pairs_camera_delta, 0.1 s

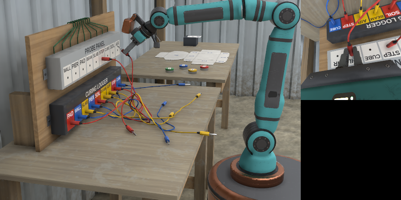R -112 -231 2015, -68 62 38, -25 29 -92, 15. Camera 637, -1 -95 -30

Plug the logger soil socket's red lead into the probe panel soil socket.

position x=-1 y=+1 z=+0 rotation rx=-0.4 ry=+0.5 rz=-1.7 grip=-8
